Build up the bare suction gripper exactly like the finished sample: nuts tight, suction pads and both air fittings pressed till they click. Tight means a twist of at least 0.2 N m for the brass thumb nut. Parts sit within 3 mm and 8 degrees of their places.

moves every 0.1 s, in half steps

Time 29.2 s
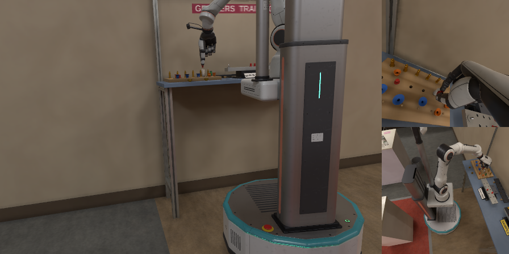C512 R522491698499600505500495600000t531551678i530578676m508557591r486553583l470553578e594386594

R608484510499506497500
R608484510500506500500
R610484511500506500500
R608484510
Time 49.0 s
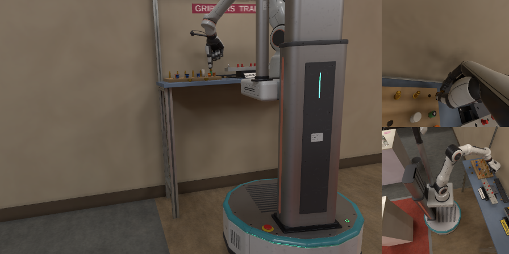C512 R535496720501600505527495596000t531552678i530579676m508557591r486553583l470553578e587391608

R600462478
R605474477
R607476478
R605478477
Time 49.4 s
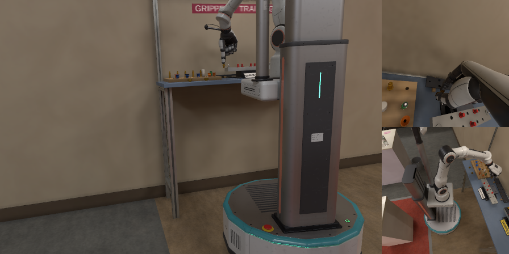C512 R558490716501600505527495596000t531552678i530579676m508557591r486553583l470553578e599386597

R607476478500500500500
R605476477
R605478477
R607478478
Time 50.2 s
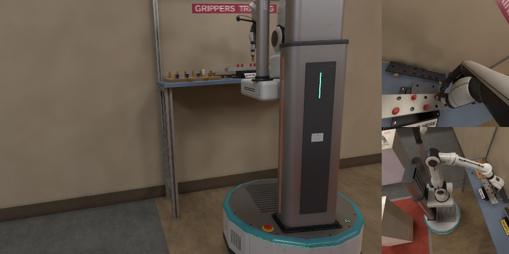C512 R604482708500600505527495596000t531552678i530579676m508557591r486553583l470553578e609383575

R589514482
R559528486
R529532493
R508522498
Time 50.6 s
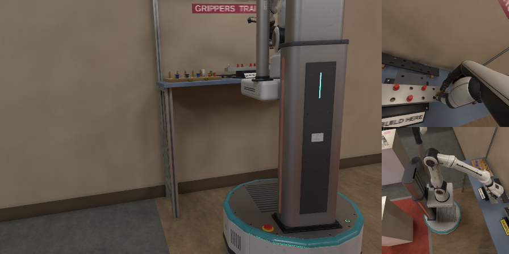C512 R617487705500600504527496596000t531552678i530579676m508557591r486553583l470553578e609383574

hold
hold
hold
hold
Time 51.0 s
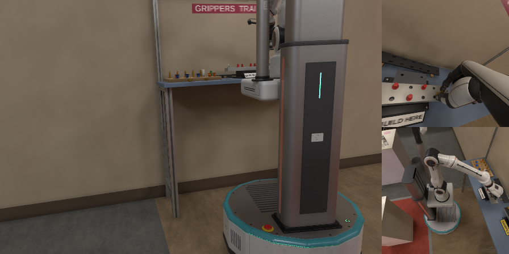C512 R617488705501600505527495596000t531552678i530579676m508557591r486553583l470553578e609383574

hold
R498500499
hold
R498500499
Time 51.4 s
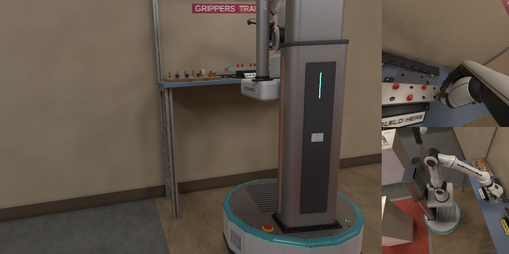C512 R617488705501600505527495596000t531552678i530579676m508557591r486553583l470553578e609383574

hold
hold
hold
R502504501497500501500
R504508502494500503500
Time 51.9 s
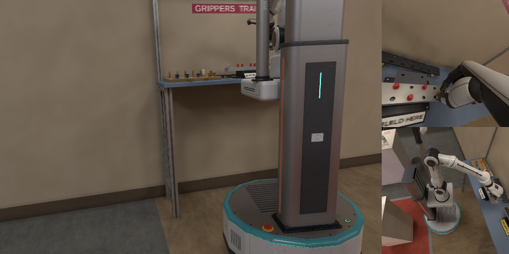C512 R617488705501600504527496596000t531552678i530579676m508557591r486553583l470553578e609383575

R503510504492500502500
R501510503
R500510500
R499510497
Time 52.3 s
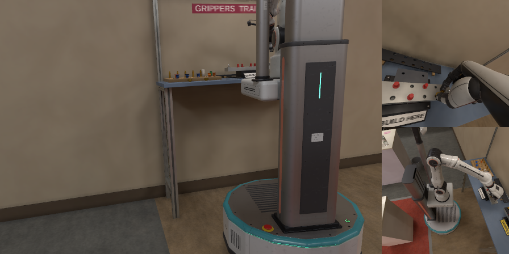C512 R617491706500600500527500596000t531551678i530579676m508557591r486553583l470553578e609383578

R501510498
R500510500
R502510501
R501508498
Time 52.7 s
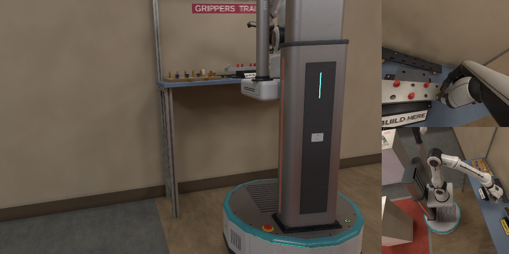C512 R617493706500600500527500596000t531551678i530579676m508557591r486553583l470553578e609383580

R501504498
hold
hold
Rt504486499i500507500
Rt508488498i499507500
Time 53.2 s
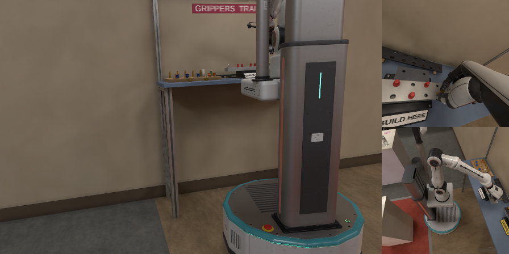C512 R617494706500600500527500596000t531550678i530579676m508557591r486553583l470553578e609383580

Rt511489497i498508500
R500500500499500502500t503491500i499507500
Rt495499501i501505501
Rt491503502i502502502
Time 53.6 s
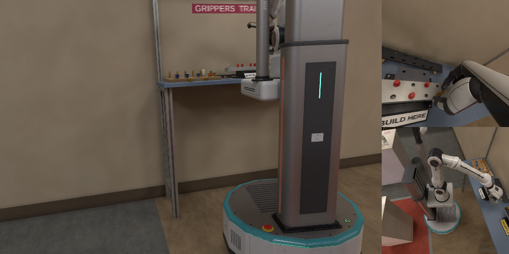C512 R617494706499600500527501596014t538537677i529588676m508557591r486553583l470553578e609383580

R501498498t493506501i501499502
Ri500498501
hold
Rt499501500
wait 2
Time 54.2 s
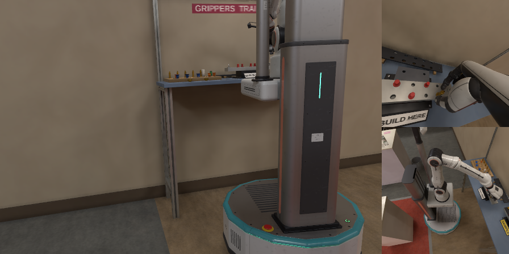C512 R617494706499600500527501596008t530543678i530588678m508557591r486553583l470553578e609383580

R501482498
R498464499
R486444501
R464440504
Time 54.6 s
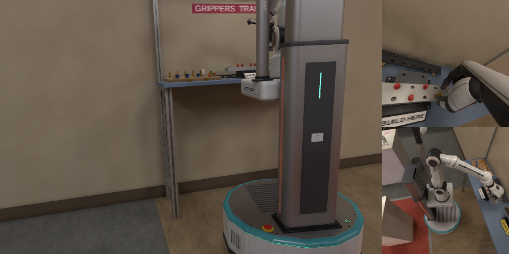C512 R616487706499600500527500596008t530543678i530588678m508557591r486553583l470553578e609383577

R434456508501498498500
R410482511
R400500513500500500500
R399506514
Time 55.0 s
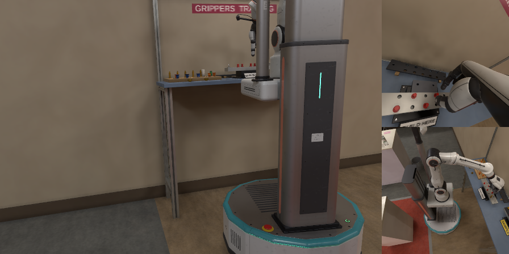C512 R598482708500600501527499596008t530543678i530588678m508557591r486553583l470553578e609383577

R400508513
R399510512502498501500
R399508512
R403508512
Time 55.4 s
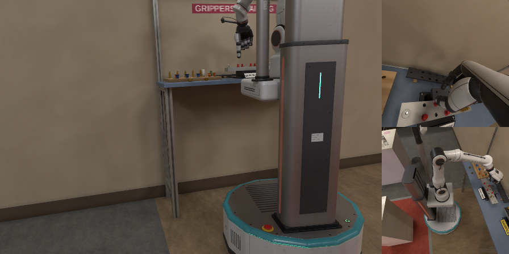C512 R576483711501600502527498596008t530543678i530588678m508557591r486553583l470553578e606384585

R402508514
R402510514502500501500
R400508513
R400508513
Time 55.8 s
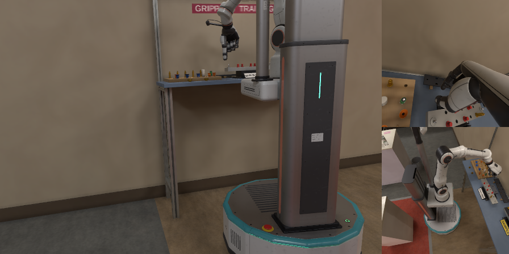C512 R554486713501600503527497596008t530543678i530588678m508557591r486553583l470553578e599386595

R403508512502498501500
R400510513
R403510512
R408514512502500501500
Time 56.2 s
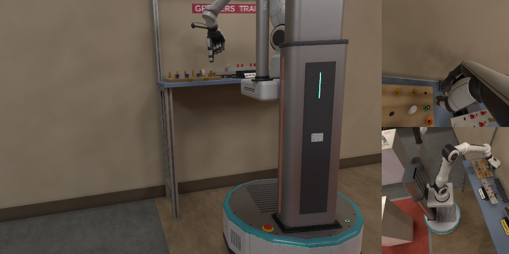C512 R532488716502600503527497596008t530543678i530588678m508557591r486553583l470553578e588390604

R415524511
R425534510
R454536505
R484532500
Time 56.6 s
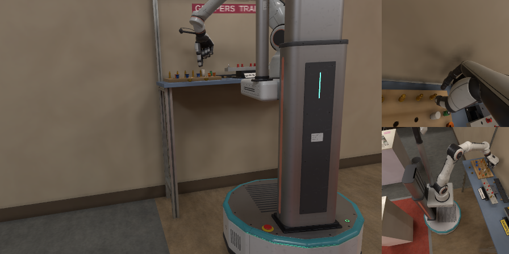C512 R516495718502600503527496596008t530543678i530588678m508557591r486553583l470553578e578396611

R500516500
R503504499
hold
R504498497502500501500
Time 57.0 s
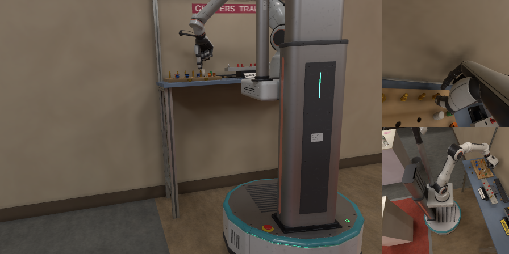C512 R516498718502600504527496596008t530543678i530588678m508557591r486553583l470553578e577396612

hold
hold
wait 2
R503496499
R504496497
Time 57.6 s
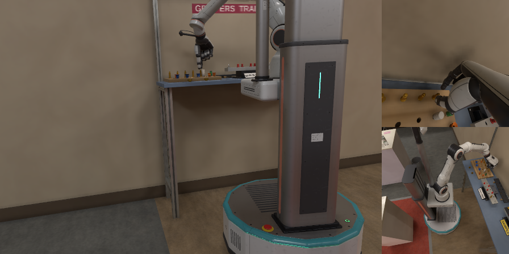C512 R516497718501600504527495596008t530543678i530588678m508557591r486553583l470553578e577396612

R504496497
hold
hold
R503508499
R503520499
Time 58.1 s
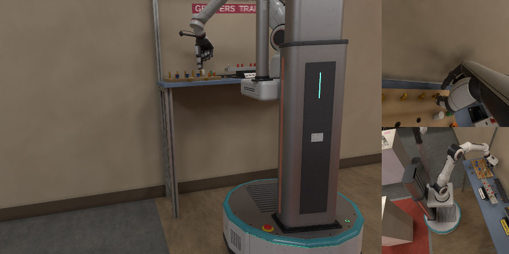C512 R516499718501600504527495596008t530543678i530588678m508557591r486553583l470553578e577396612

R503528499
R501530498
R502528496
R502524496
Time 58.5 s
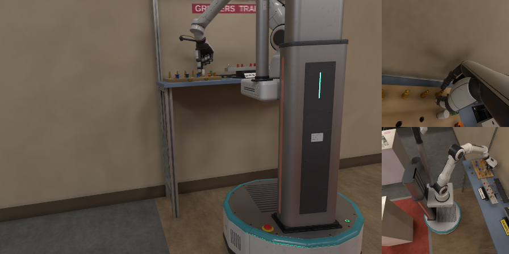C512 R516505718501600504527496596008t530543678i530588678m508557591r486553583l470553578e576398614

R503510499
hold
hold
hold
Rt500511500i501492500
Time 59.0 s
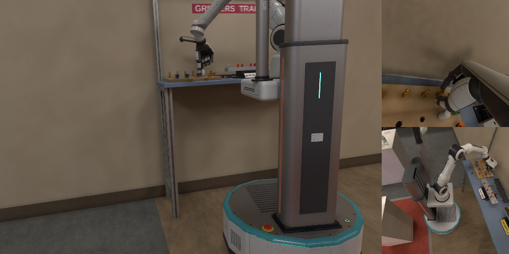C512 R516506718501600504527495596008t530543678i530588678m508557591r486553583l470553578e575398614

Ri500488497
Ri500487496
Rt500505499i499484494
Rt500509498i499485494
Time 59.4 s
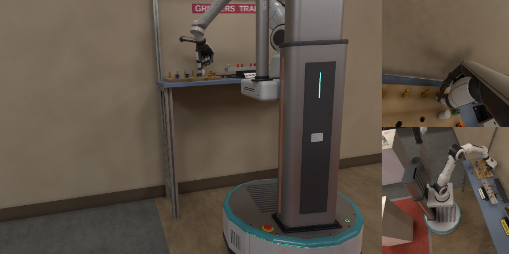C512 R516506718501600504527495596000t530549679i530578676m508557591r486553583l470553578e575398614

Rt500513496i499485493
Rt500518494i498485493
Rt500520494i498485493
Rt503524492
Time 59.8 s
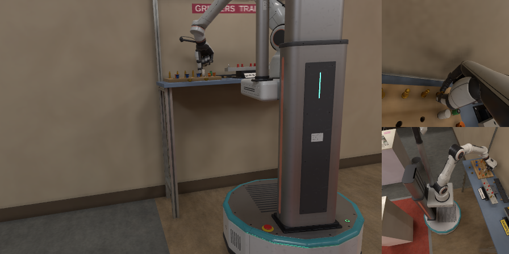C512 R516506718501600504527496596000t529549678i529575675m508557591r486553583l470553578e575398614

Rt504528491
hold
hold
R501480498
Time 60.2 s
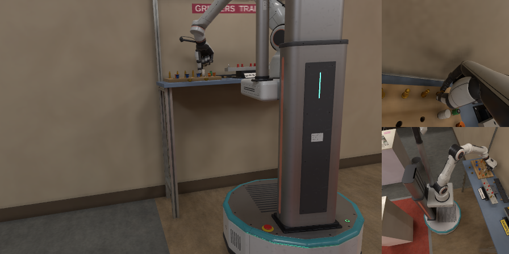C512 R516506718501600504527496596000t530552678i528578676m508557591r486553583l470553578e575398614

R506462497
R531446496500502500500t500504499i501486495
R562444494500506500500t499506498i501485494
R585454493499508502500t499509497i500485493
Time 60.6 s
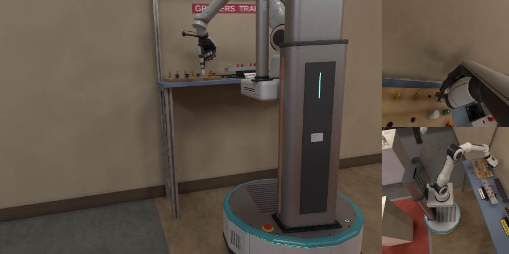C512 R522497718501600505529495596000t530548679i530576676m508557591r486553583l470553578e581394610

R598468491500510500500t499517495i499485493
R605476490500512500500t503524493i498485493
R605480490498512499500t504530490
R605482490499510497500
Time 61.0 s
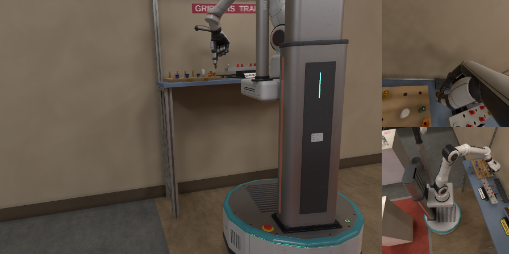C512 R544491717500600504536496593000t529548679i531575675m508557591r486553583l470553578e592389603

R605482490499510497500
R607482491499512497500t501506499i498488495
R607482491498512499500t501510498i498486494
R604484492500510500500t501514496i498485493
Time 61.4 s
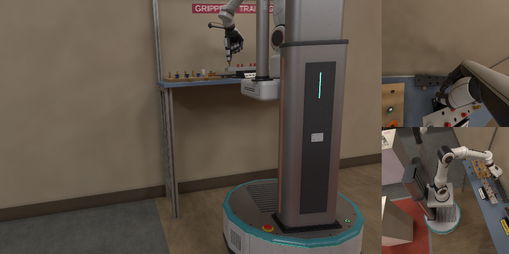C512 R567488715501600504543496590000t530547679i530575675m508557591r486553583l470553578e600385595

R605482490501510498500t501522494i499485493
R605482490499512497500t503527491i499485493
R604482492499512497500t504532488
R604484492499512497500
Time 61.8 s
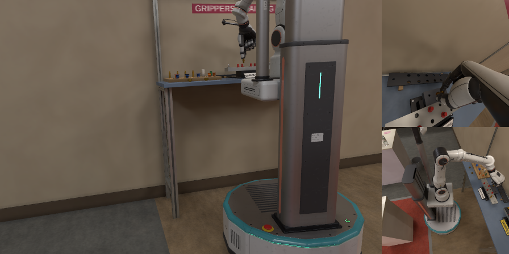C512 R589484714501600504550496586000t530550678i529577675m508557591r486553583l470553578e606384588

R605488490501512498500
R601496493501510498500
R591508492499510497500
R559520495
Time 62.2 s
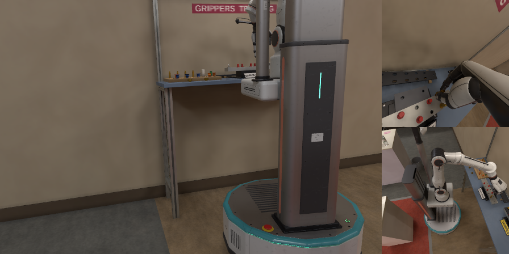C512 R611484713501600503557497582000t531552677i529579676m508557591r486553583l470553578e608384585

R527528496501504498500
R508520498
hold
hold
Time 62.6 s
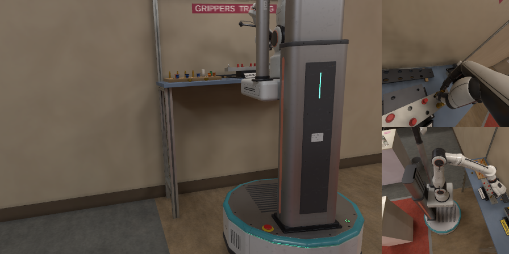C512 R615488713502600504558496581000t531552677i529579676m508557591r486553583l470553578e608384586

hold
hold
hold
R500500500
hold
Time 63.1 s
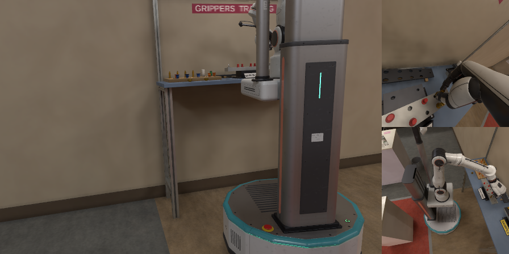C512 R615488713502600504558496581000t531552677i529579676m508557591r486553583l470553578e608384586

hold
hold
R500502500498500499500
R500506500
R502510501496500500500
